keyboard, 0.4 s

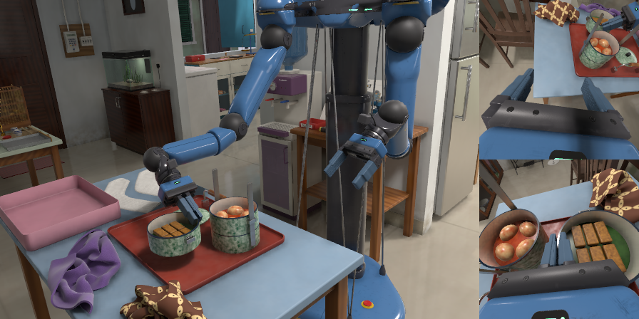R -150 491 967, 53 55 -64, -77 0 -64, 7. L 245 400 973, -68 62 -39, -50 0 87, 94. Base. Camera 598, -2 33 95, 100 6 0

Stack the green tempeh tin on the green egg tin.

R> d8 r90 w3 x7
